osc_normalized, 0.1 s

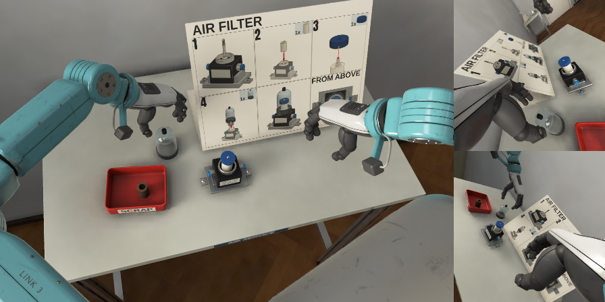R 487 -67 197, 0 0 -100, 82 57 0, 44, tips 15 17 124, 24 76 125, 6 76 125. L 595 250 114, 0 0 -100, -57 82 0, 60, tips 15 -9 124, 24 -84 125, 6 -84 126. Base. Camera 127 166 799, 50 -6 -86, -5 -100 5

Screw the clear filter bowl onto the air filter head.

[0.000, 0.000, 0.000, 0.000, 0.000, 0.000, 0.07, 0.000, 0.000, 0.000, 0.000, 0.000, 0.000, 0.000, 0.000, 0.000, -0.003, 0.001, -0.034, 0.000, 0.000, 0.000, -0.24, 0.000, 0.000, 0.000, 0.000, 0.000, 0.000, 0.000, 0.000, 0.000, 0.000, 0.000, 0.000]
